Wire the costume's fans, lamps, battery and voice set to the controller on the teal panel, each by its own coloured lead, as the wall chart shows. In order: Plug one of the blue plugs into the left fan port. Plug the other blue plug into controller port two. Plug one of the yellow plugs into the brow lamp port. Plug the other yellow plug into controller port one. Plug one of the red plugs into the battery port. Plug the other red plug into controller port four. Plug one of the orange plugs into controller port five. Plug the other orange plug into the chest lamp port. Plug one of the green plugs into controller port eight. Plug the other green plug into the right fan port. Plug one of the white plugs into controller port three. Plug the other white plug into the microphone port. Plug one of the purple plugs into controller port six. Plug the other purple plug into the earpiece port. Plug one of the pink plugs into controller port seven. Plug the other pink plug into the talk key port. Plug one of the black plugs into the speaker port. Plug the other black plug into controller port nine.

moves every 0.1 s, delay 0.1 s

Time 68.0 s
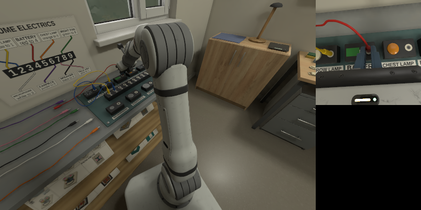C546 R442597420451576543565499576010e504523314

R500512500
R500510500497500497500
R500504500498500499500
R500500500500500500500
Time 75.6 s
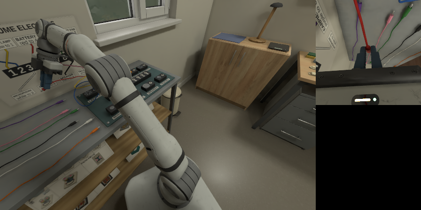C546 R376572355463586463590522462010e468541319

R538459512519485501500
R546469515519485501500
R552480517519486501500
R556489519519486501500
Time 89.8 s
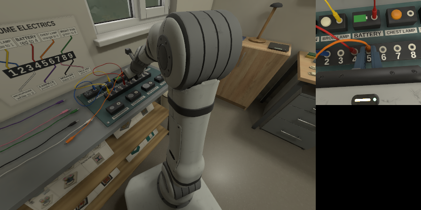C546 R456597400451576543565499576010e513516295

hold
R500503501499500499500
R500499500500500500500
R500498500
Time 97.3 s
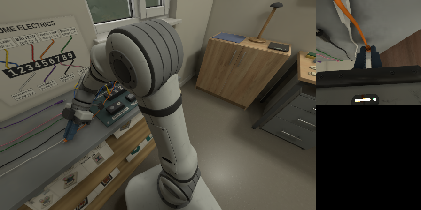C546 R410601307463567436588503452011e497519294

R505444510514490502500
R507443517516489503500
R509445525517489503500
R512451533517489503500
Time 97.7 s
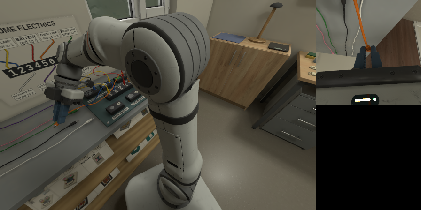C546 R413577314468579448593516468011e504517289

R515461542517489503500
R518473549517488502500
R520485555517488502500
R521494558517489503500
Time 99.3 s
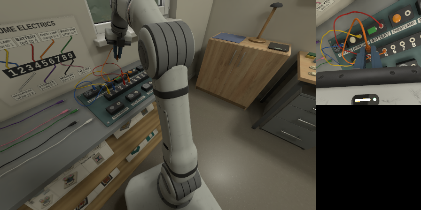C546 R448564410465591520582520554011e504523314

R520513559518489503500
R518524553518489503500
R516537545518490503500
R512548534515491503500
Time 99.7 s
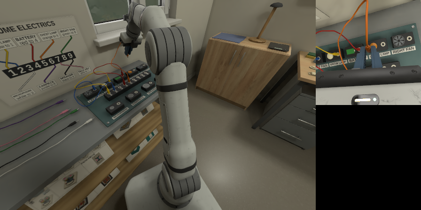C546 R455573432457583535571507570011e507527322

R508554522512493502500
R505550512508496501500
R503539505504498501500
R501526502
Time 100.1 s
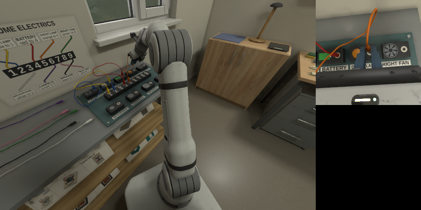C546 R458593439452577542565499576011e508529326

R500516500501500500500
R500509499
R500505499
R500505500
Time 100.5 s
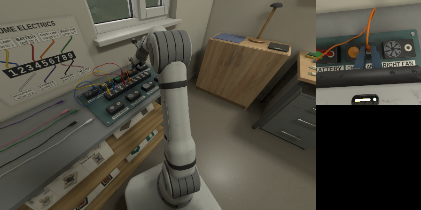C546 R458597439452576543565499576011e508529327

hold
R500504500
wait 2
R500508500498500499500
R500512500498500498500
R500513500498500498500
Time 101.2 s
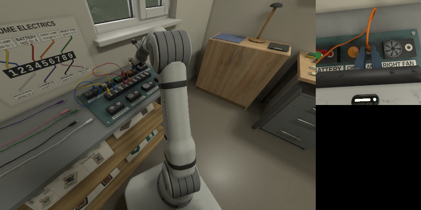C546 R458598439452577543565499576011e507529327

R500511500497500497500
R500507500498500498500
R500500500500500500500
R500500500500500501500
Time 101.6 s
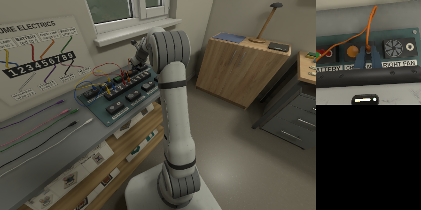C546 R458599439453577542565498576011e507529327

hold
hold
R500500500500500500519
hold
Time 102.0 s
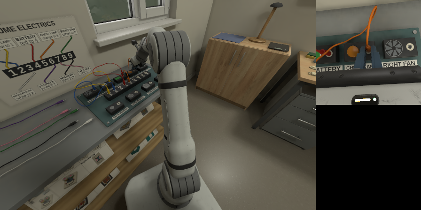C546 R458599439452577542565499576014e507529327

hold
hold
R501499500
R502496498
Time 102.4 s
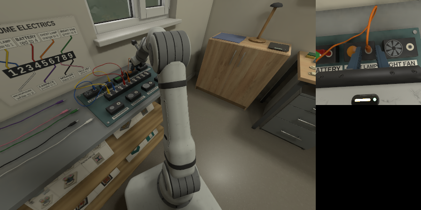C546 R458599439452577542565499576030e507529327

R504490496
R507478492500500499500
R508466489500498498500
R503455485501495494500
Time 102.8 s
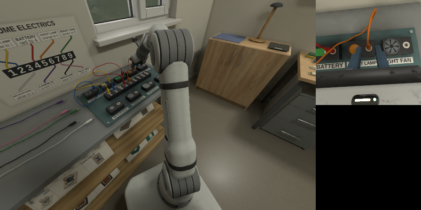C546 R460590436453578541564498577030e509527323

R495451482501493490500
R485454475501490485500
R477462468501487482500
R470475461501486480500
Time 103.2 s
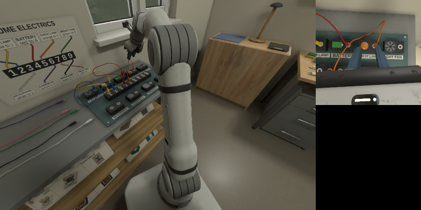C546 R455572426464585537551485585030e506524316

R466486455502486480500
R464494453502486480500
R464497452501486481500
R464499452501486481500
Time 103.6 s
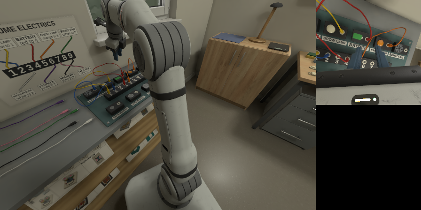C546 R440567406483592534526471592030e500522308

R464499452501486480500
R463499452501486480500
R463500452501486481500
R463500451501486481500
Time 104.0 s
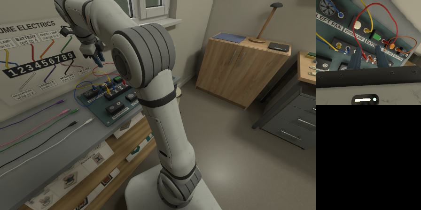C546 R425567386503594535498465594030e491523303

R463499452501486480500
R463499452501486480500
R463500452501486481500
R463503452501486481500
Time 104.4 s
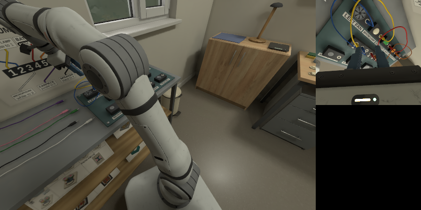C546 R409566365522589539469468590030e477527299

R464509454501486480500
R466518457501486480500
R469528461501486481500
R474539467502486481500
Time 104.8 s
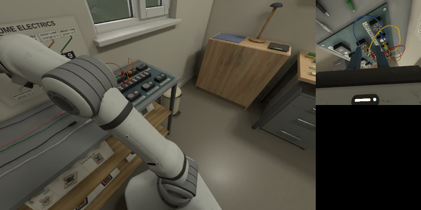C546 R395574347537580547443479580030e461535293

R479546473502487481500
R485549481501487482500
R490548489501488484500
R496537494501492489500
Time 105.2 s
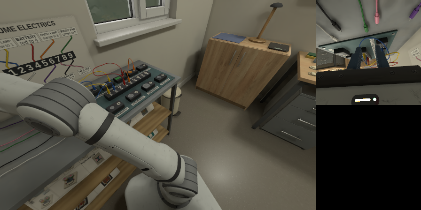C546 R388593338547567557426495567030e451543288

R498523497500496493500
R500510499
hold
hold
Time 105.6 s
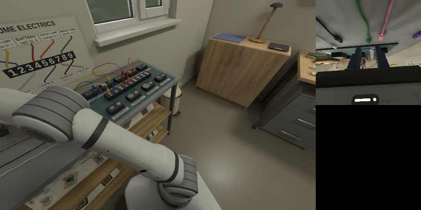C546 R387600338549564559423499564030e448546288

hold
R505503507
R510506514
R515510519500501500500
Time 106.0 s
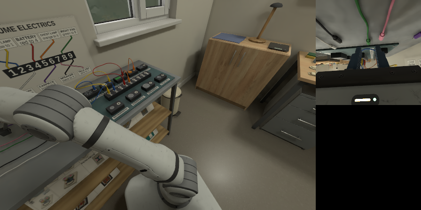C546 R389601340549564559423499564030e450545289

R516512520
R513513515500501500500
R507513508
R502511503
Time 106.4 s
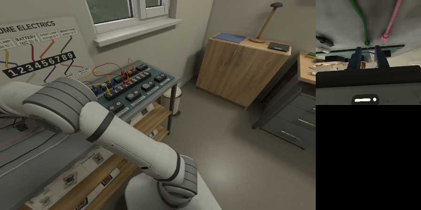C546 R394607347550564559424499565030e452543292

R501506501
hold
R500501499
hold
hold
R500501500500500500471
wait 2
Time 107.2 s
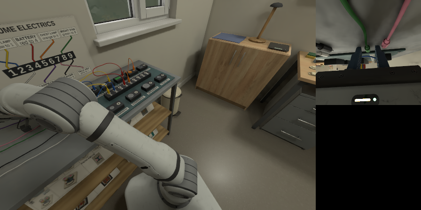C546 R394608347550564559424499565030e451543292

hold
hold
hold
R500501500
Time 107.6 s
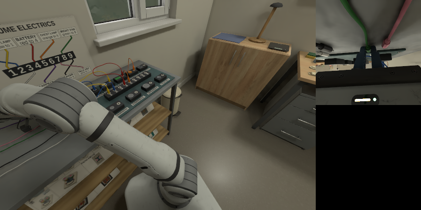C546 R394608347550564559424499565010e451544292

hold
R500499500
R500494500500500501500
R500483500500501502500
R501468501500503503500
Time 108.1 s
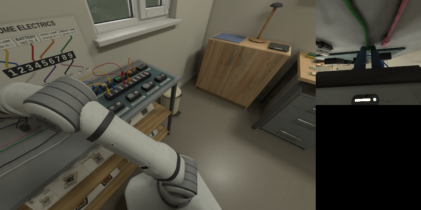C546 R394605347549564559424498566010e453542292

R503456502499505506500
R506448504499507511500
R510445506499510515500
R515446510499512517500
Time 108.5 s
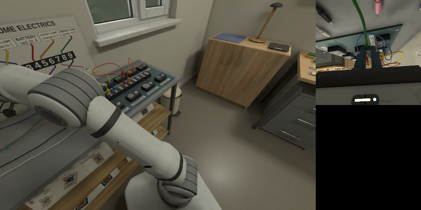C546 R397584348545572553433489573010e460536293

R520450514499513518500
R527456518499514518500
R533467523498513518500
R539479528498513518500
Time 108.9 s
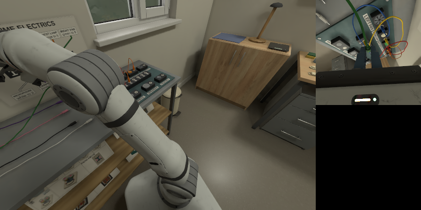C546 R408566356533584543453475585010e473528295

R544489532499513519500
R546496533499513519500
R547499533499513518500
R546500534499513518500
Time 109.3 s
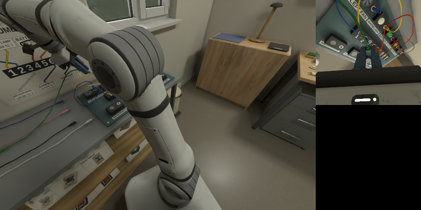C546 R427564370517592537478467592010e493520295

R546500534499513519500
R547500533499513519500
R547501533499513518500
R547501534499513518500
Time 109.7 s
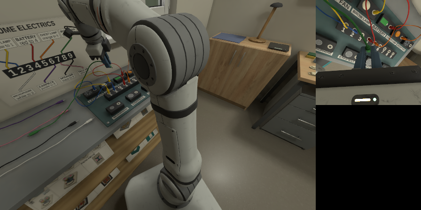C546 R447564384497594533505467594010e506517293

R546501534499513518500
R546503533499513518500
R545508533499513518500
R543515532499514518500
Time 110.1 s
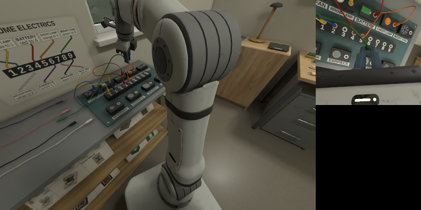C546 R466566398478592533531474591010e513516293

R539525529499514518500
R534534525499513518500
R527541521499513518500
R517545517499513518500
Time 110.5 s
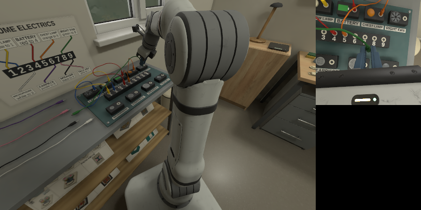C546 R480579409461584538554488583010e517517296

R504541516499511515500
R490531518499508510500
R482519519500505506500
R481509517
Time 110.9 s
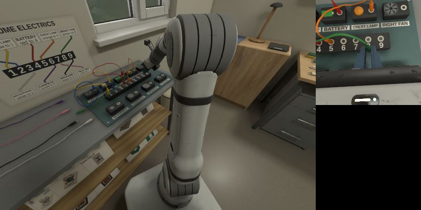C546 R478593417453578542565498576010e517519305

R485503512
R491503507
R496505503
R498507501
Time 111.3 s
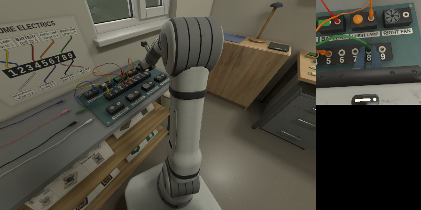C546 R474595421452577543565498576010e515520309

R499507500
R501505500
hold
hold
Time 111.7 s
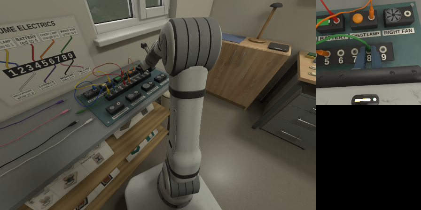C546 R474597421452576543565499576010e515520309

R500503500
hold
R500506500499500499500
R500510500498500499500
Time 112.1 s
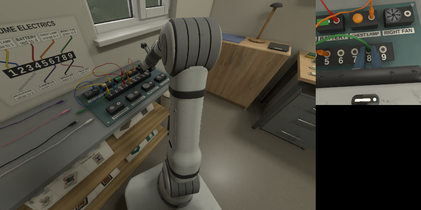C546 R474597421452576543565498576010e515520309

R500512500498500498500
R500511501497500497500
R500507501
R500501500499500500500
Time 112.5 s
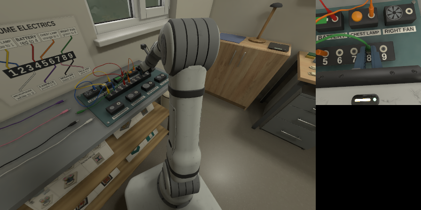C546 R474598421453578541565499576010e515521311

R500499500501500501500
hold
hold
hold
hold
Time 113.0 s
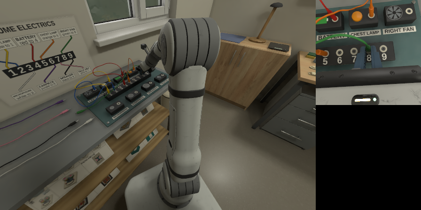C546 R474598421453578542565499576010e515520310

hold
R500498500
hold
hold
R500498500500500500520
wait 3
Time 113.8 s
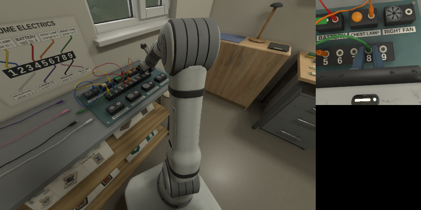C546 R474598421453578542565499576026e515520310

hold
hold
R501498499
R503494498
R505485495
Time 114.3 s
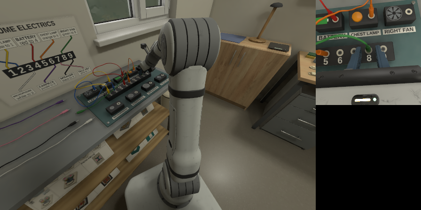C546 R474597420453578542565499576030e515520309

R508474491499501501500
R506463488496504501500
R500456487492507501500
R491456484487511500500
